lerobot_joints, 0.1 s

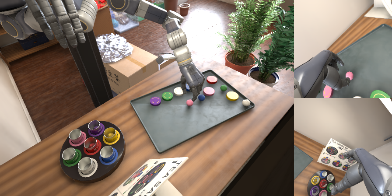R joints -41 102 29 68 -59 -116 -14, 532 -69 470, 0 0 -100, 100 0 0, 96, tips 15 -12 123, 21 106 124, 4 106 125, -13 107 122, -28 104 102. L joints 64 61 -83 98 41 -66 33, 549 283 73, 4 0 -100, -100 -2 -4, 25, tips 15 -19 124, 15 -75 125, 7 -43 74, -10 -40 66, -22 -39 59. Torso joints 565. Base. Camera 934 -98 624, -62 29 -73, 49 87 -8
{"right_j1.pos": -41.3, "right_j2.pos": 102.5, "right_j3.pos": 28.8, "right_j4.pos": 68.1, "right_j5.pos": -58.9, "right_j6.pos": -115.8, "right_j7.pos": -13.5, "right_grip.pos": 100, "right_thumb_x.pos": 14.9, "right_thumb_y.pos": -12.0, "right_thumb_z.pos": 123.1, "right_index_x.pos": 21.1, "right_index_y.pos": 105.6, "right_index_z.pos": 124.2, "right_middle_x.pos": 3.9, "right_middle_y.pos": 106.3, "right_middle_z.pos": 125.3, "right_ring_x.pos": -12.5, "right_ring_y.pos": 106.7, "right_ring_z.pos": 121.6, "right_little_x.pos": -28.1, "right_little_y.pos": 104.4, "right_little_z.pos": 102.2, "left_j1.pos": 63.9, "left_j2.pos": 60.7, "left_j3.pos": -82.9, "left_j4.pos": 97.6, "left_j5.pos": 40.8, "left_j6.pos": -66.1, "left_j7.pos": 33.3, "left_grip.pos": 26, "left_thumb_x.pos": 15.0, "left_thumb_y.pos": -19.2, "left_thumb_z.pos": 124.0, "left_index_x.pos": 14.8, "left_index_y.pos": -74.7, "left_index_z.pos": 125.4, "left_middle_x.pos": 6.7, "left_middle_y.pos": -43.1, "left_middle_z.pos": 74.5, "left_ring_x.pos": -10.0, "left_ring_y.pos": -40.4, "left_ring_z.pos": 65.8, "left_little_x.pos": -21.5, "left_little_y.pos": -39.2, "left_little_z.pos": 59.3, "t1.pos": 565.3, "forward.pos": 0.0, "left.pos": 0.0, "turn_left.pos": 0.0}

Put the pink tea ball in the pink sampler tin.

{"right_j1.pos": -41.3, "right_j2.pos": 102.5, "right_j3.pos": 28.8, "right_j4.pos": 68.0, "right_j5.pos": -58.9, "right_j6.pos": -115.8, "right_j7.pos": -13.6, "right_grip.pos": 100, "right_thumb_x.pos": 14.9, "right_thumb_y.pos": -12.0, "right_thumb_z.pos": 123.1, "right_index_x.pos": 21.1, "right_index_y.pos": 105.6, "right_index_z.pos": 124.3, "right_middle_x.pos": 3.9, "right_middle_y.pos": 106.3, "right_middle_z.pos": 125.3, "right_ring_x.pos": -12.6, "right_ring_y.pos": 106.7, "right_ring_z.pos": 121.6, "right_little_x.pos": -28.2, "right_little_y.pos": 104.3, "right_little_z.pos": 102.2, "left_j1.pos": 65.6, "left_j2.pos": 59.2, "left_j3.pos": -84.4, "left_j4.pos": 96.5, "left_j5.pos": 39.3, "left_j6.pos": -63.9, "left_j7.pos": 32.4, "left_grip.pos": 26, "left_thumb_x.pos": 15.1, "left_thumb_y.pos": -19.1, "left_thumb_z.pos": 124.0, "left_index_x.pos": 14.7, "left_index_y.pos": -74.8, "left_index_z.pos": 125.4, "left_middle_x.pos": 6.7, "left_middle_y.pos": -43.1, "left_middle_z.pos": 74.6, "left_ring_x.pos": -10.1, "left_ring_y.pos": -40.4, "left_ring_z.pos": 65.7, "left_little_x.pos": -21.1, "left_little_y.pos": -38.6, "left_little_z.pos": 58.5, "t1.pos": 564.8, "forward.pos": -0.1, "left.pos": -0.1, "turn_left.pos": 0.0}
